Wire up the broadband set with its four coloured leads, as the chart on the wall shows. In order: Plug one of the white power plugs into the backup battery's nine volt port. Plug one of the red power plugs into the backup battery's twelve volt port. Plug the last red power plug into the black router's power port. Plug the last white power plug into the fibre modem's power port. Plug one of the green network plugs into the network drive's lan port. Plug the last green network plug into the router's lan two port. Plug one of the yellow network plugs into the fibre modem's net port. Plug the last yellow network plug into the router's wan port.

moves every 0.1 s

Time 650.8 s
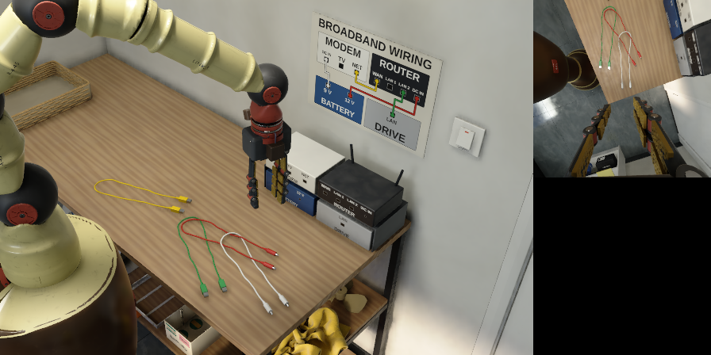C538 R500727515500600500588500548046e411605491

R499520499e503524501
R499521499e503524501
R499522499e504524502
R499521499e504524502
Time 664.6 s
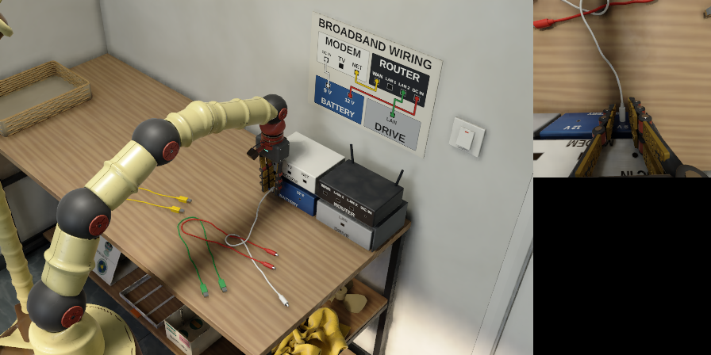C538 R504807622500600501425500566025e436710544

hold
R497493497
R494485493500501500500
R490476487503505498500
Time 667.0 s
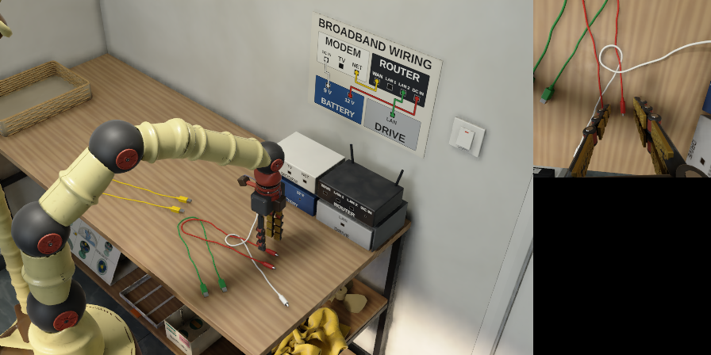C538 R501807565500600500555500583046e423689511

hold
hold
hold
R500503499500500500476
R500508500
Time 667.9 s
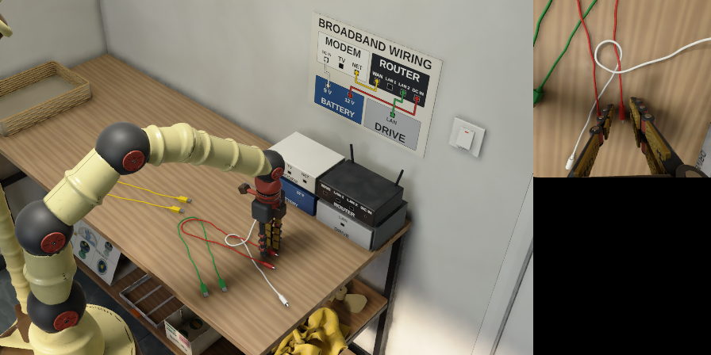C538 R501814565500600500554500584027e425692513

R499506498
R500502499
Re505496503
hold
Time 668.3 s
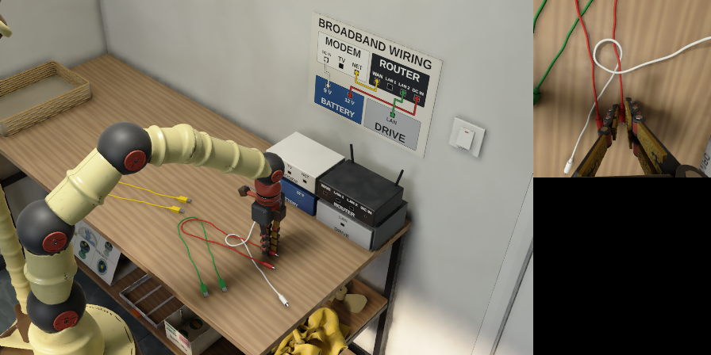C538 R501816565500600500555500584011e426692513

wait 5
R499500499
hold
hold
R500494502500499500500
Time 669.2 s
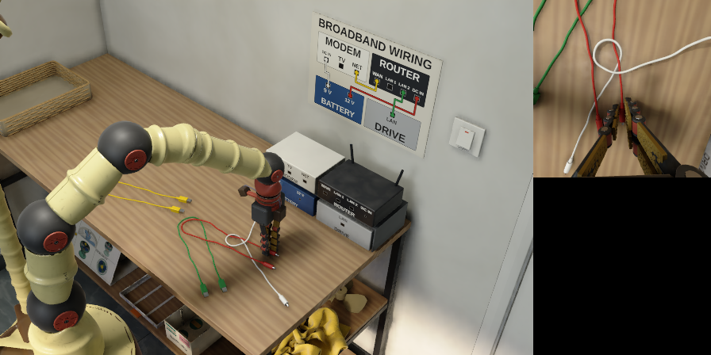C538 R501816565500600500555500584011e426692513

R501487507500497500500
R503480515500489500500
R505478520500480500500
R506479524501472500500
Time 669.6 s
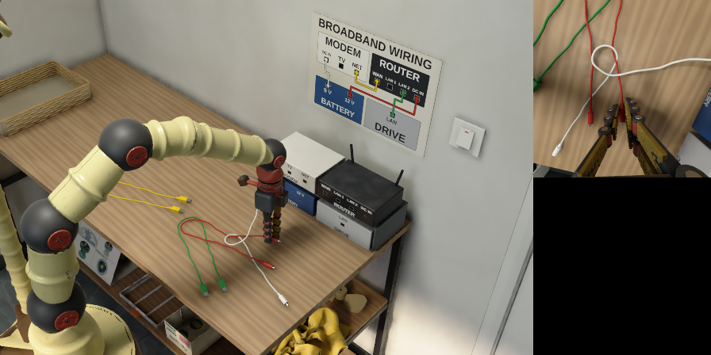C538 R503808573500600499536501593011e426691515

R506483526501467500500
R506487526500465500500
R506491525500465500500
R507493525501465500500
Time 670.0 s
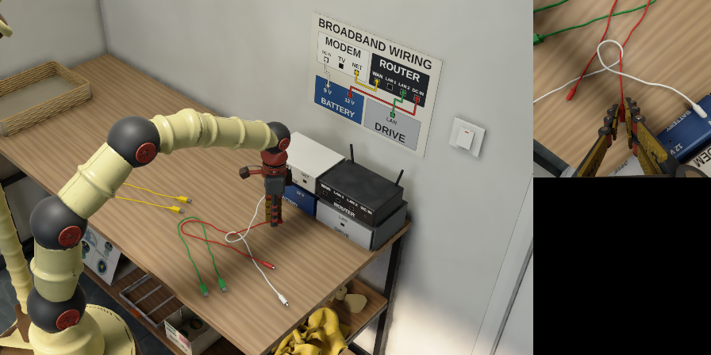C538 R505804584500600500486500599011e429694521

R509496525501465500500
R512498525500465500500
R514502525500467500500
R515504522501472500500
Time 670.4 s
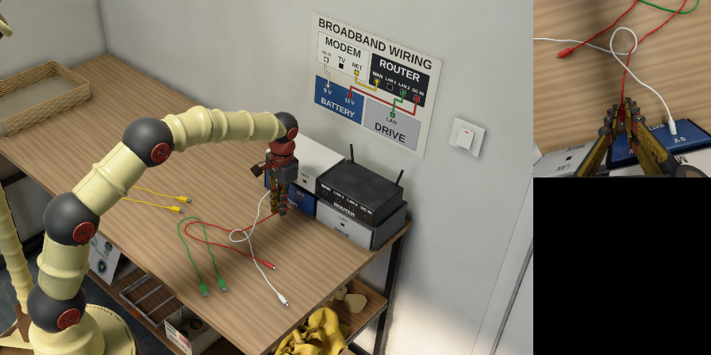C538 R511805595499600499441500581011e434699528

R514506518501478500500
R512505513501486499500
R508504509501493499500
R504501504501497499500
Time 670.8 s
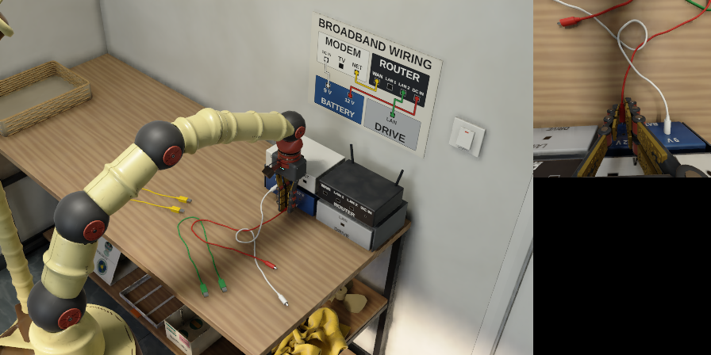C538 R515808601500600500427500569011e439705533

R502499501
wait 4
R499498499
hold
hold
hold
R500498500
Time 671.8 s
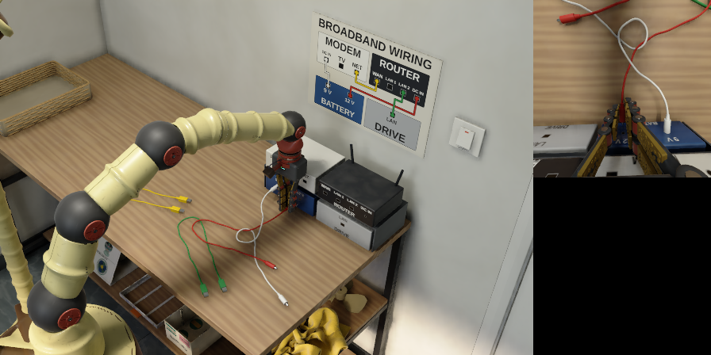C538 R516808601500600500427500568011e440705533

R502498501500499500500
R503497502
R503497503500499500500
R502498502500499500500
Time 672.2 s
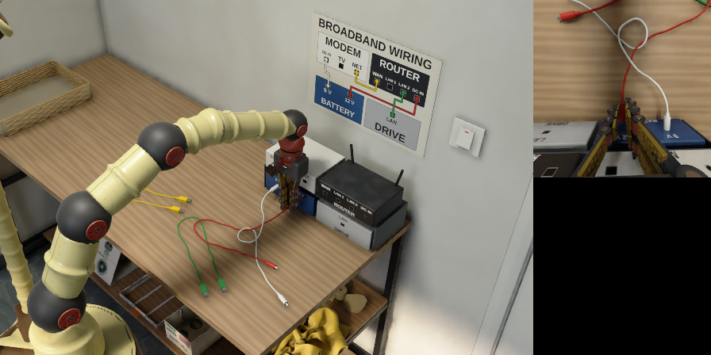C538 R517807602500600500426500567011e441706535

R502499502
R503498502
R503497503
R503497503
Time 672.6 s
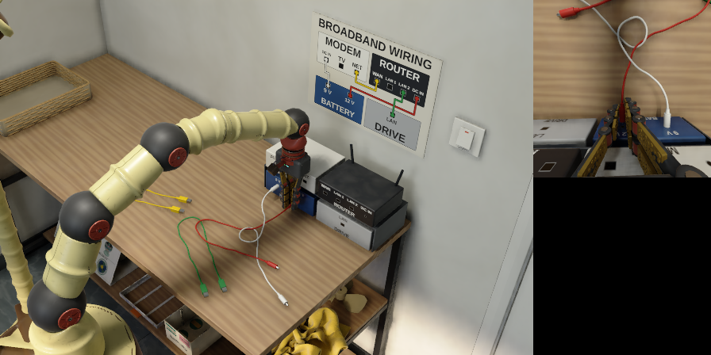C538 R518807604500600500426500567011e442708536

R503498503
R504498503
R504498504
R505498505
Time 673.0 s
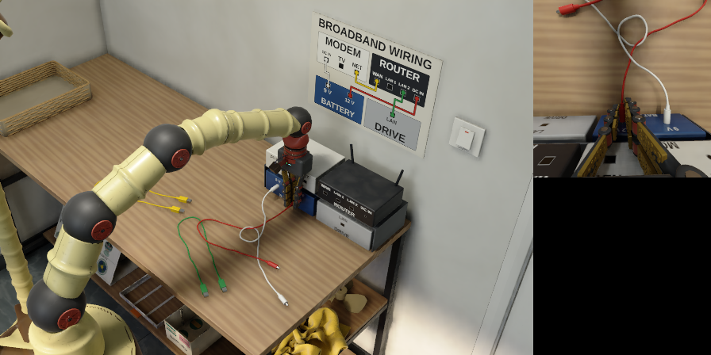C538 R519807605499600500426500567011e443710537

R505499505
R506499506
R506498506
R500499499500500500500
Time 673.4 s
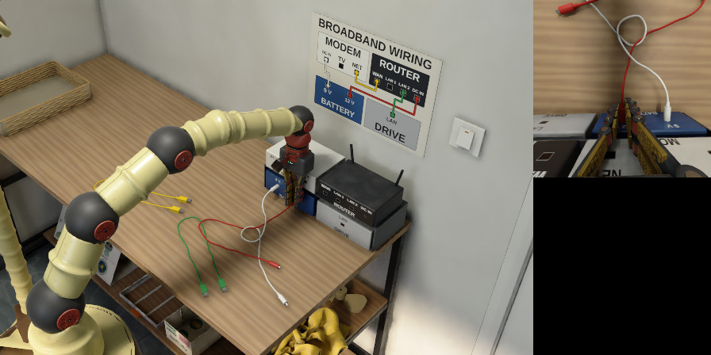C538 R520807606498600499426500567011e445712539

R499498499501500499500
hold
R499498499501500499500
hold
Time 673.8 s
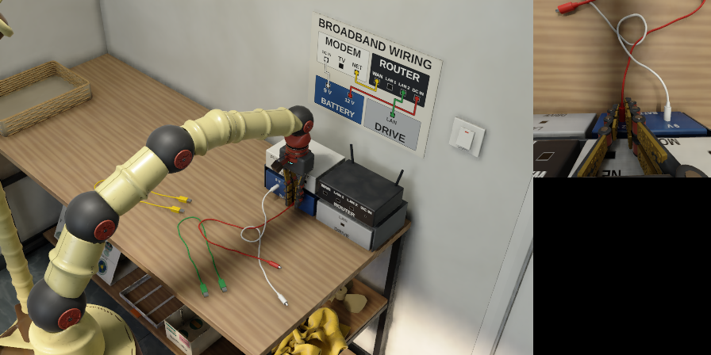C538 R520807606499600499426500567011e444711538

hold
hold
R499498499
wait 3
R499498498501500500514
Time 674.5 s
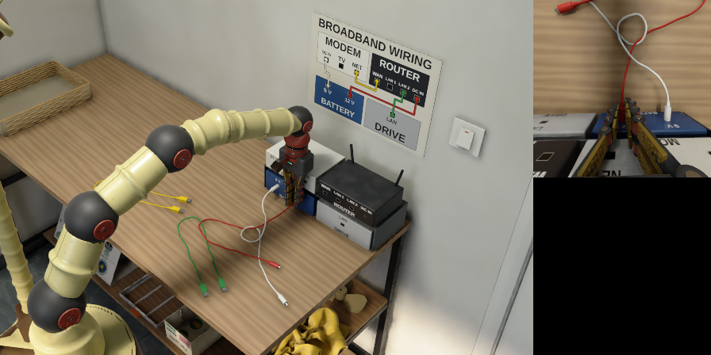C538 R520808606500600500426500567011e444710538

hold
hold
hold
hold
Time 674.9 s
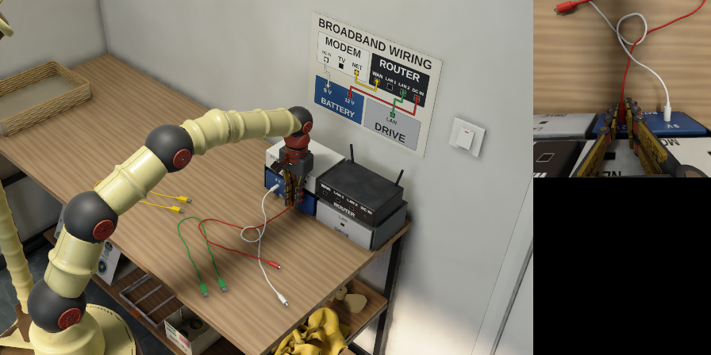C538 R520808606500600500426500567013e444710537

R499498499
hold
hold
R499497498
R497491496500500499500
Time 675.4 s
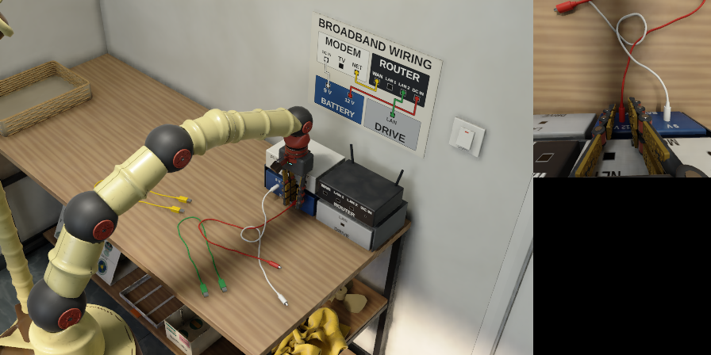C538 R520808606500600500426500567025e444710537

R494483492501501499500
R488475485504507496500
R485471478507514493513
R483474470511521491500
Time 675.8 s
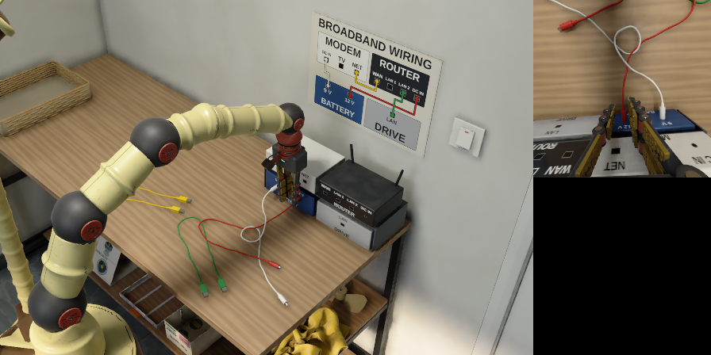C538 R516799601506600505433500574025e435699529

R483481463513526491521
R485491459512529493500
R487496459510531496500
R489500460508532501500
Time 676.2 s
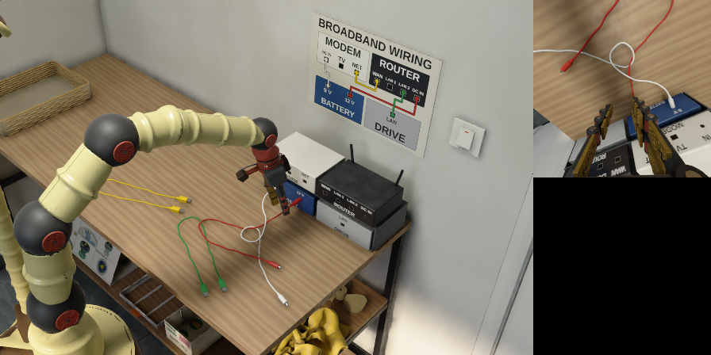C538 R510794585521596517468491594043e419687512

R490500460506532505500
R490501460503532508500
R490503460500532511500
R491508461497531513500
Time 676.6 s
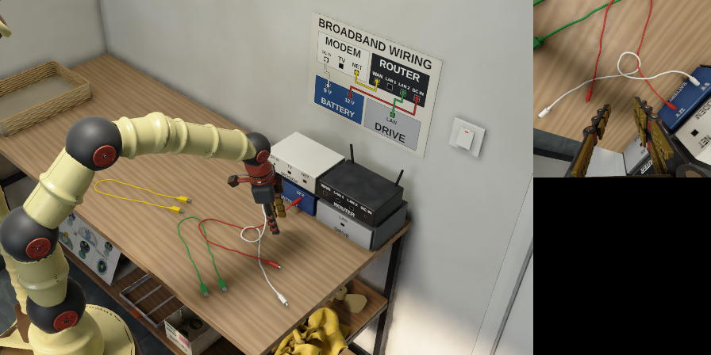C538 R506795569519597513515484598046e414683505

R492514463495529514500
R494519470494523513500
R496520477494517511500
R497518484496510507500
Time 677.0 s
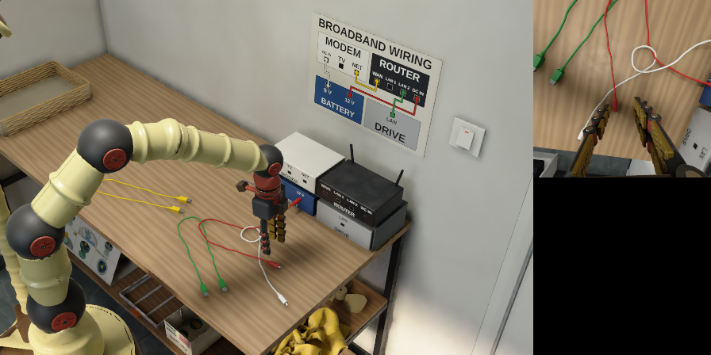C538 R504803556503600502550497587046e420686506

R497513489498504503500
R498505494
R498502497
R499500498500500500500
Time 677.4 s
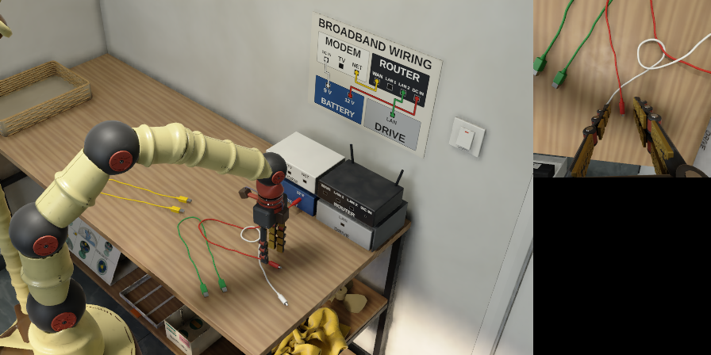C538 R503807553501600500553500585046e422687506

hold
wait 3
R500498499500500500476
hold
R501499499
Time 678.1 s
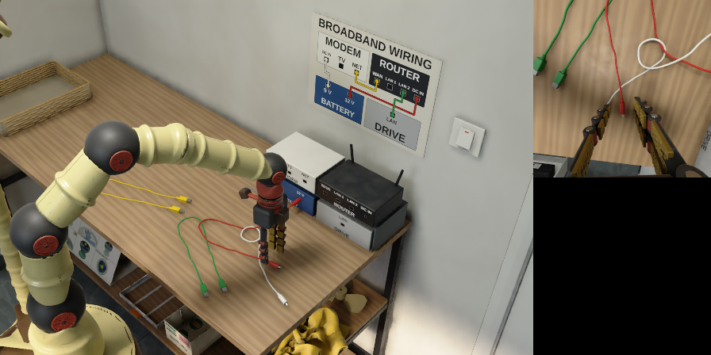C538 R503807553501600500553500585046e422687506

hold
hold
R499498498
hold
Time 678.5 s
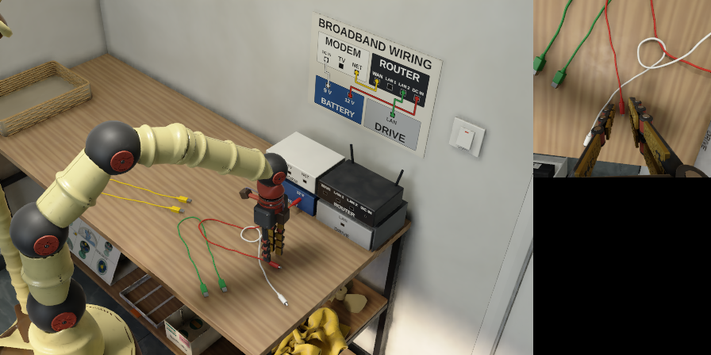C538 R503807553501600500553500585023e422687506

hold
R500501499
R500505499500499500500
R500510499500498501500
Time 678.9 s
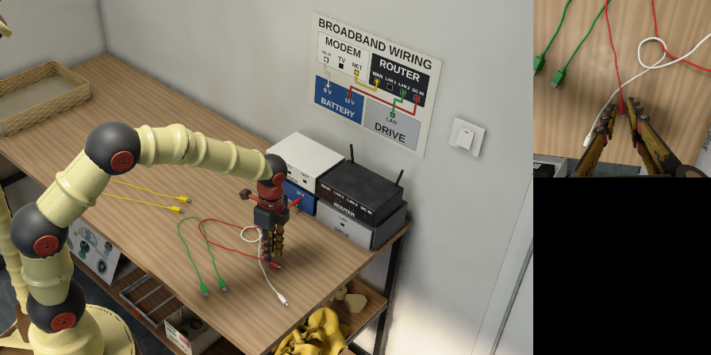C538 R503808553501600500553500585022e422687506

R500514499
R500514499500499500500
R500511499
R499507499500500500478
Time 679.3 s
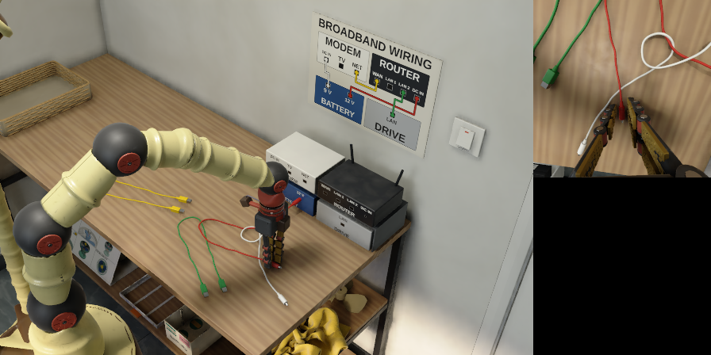C538 R503814553500600499551501586022e425689508

Re507497504
R500500499
R500500499
hold
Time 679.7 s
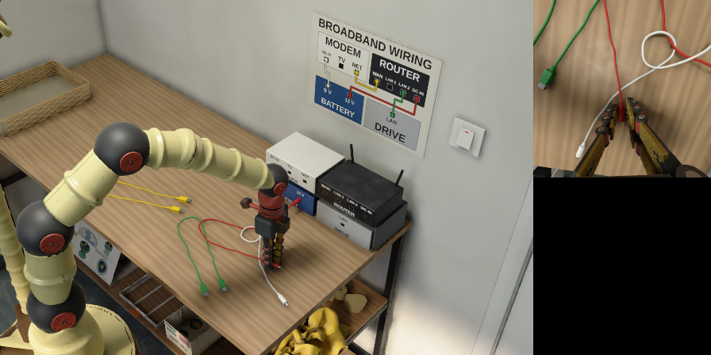C538 R503816553500600499551501586014e426689508

hold
hold
hold
hold
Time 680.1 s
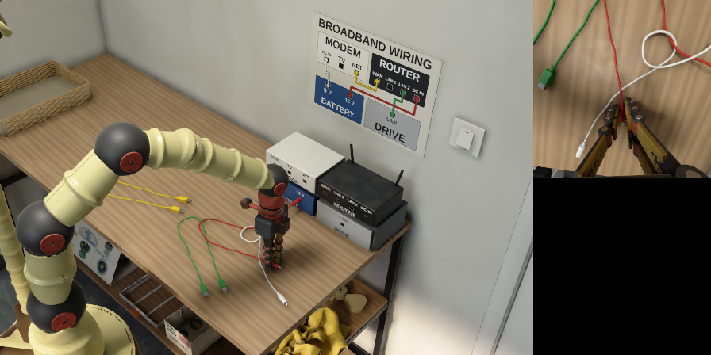C538 R503816553500600499551501586011e426689508

R502492498500499500500
R504483498500498500500
R509471498501492499500
R513463498501486500500
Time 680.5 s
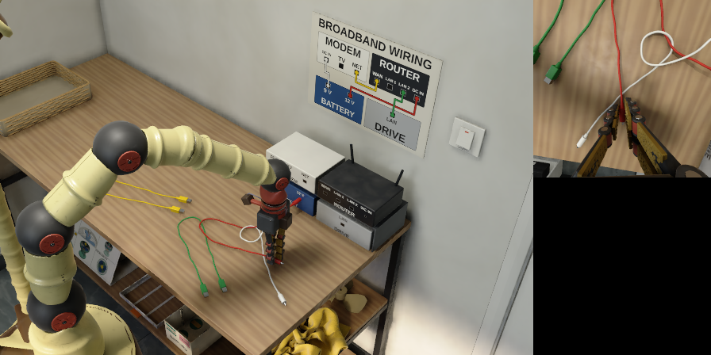C538 R505810553500600500547500588011e425688507

R520459498500479500500
R527461498499474500500
R533468497500471500500
R537475496500469501500
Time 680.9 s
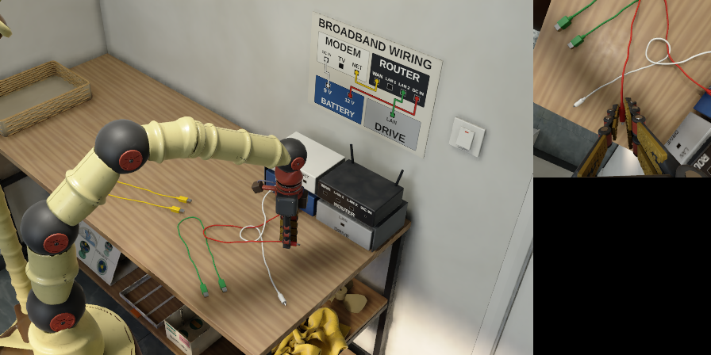C538 R514796553500600500519500598011e428687507

R540483496500468500500
R542488497500468499500
R543491498500469499500
R544493501500469499500
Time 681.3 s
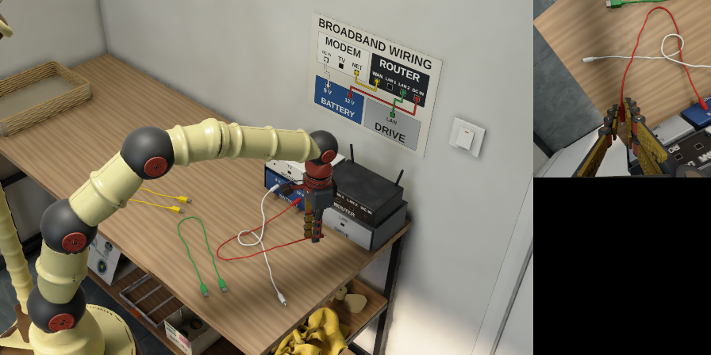C538 R531789552499600500472500596011e440693509

R544495505500470499500
R543496511500472499500
R537498516500478499500
R529500518500484499500
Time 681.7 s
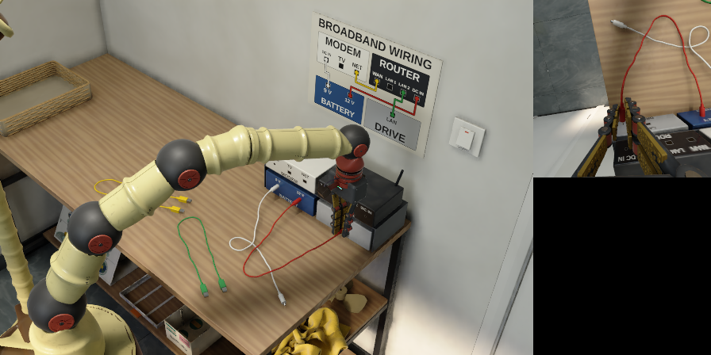C538 R552788556499600500433499575011e455704514

R518500515501491499500
R510499511501496499500
R504498505
R502498502500499500500
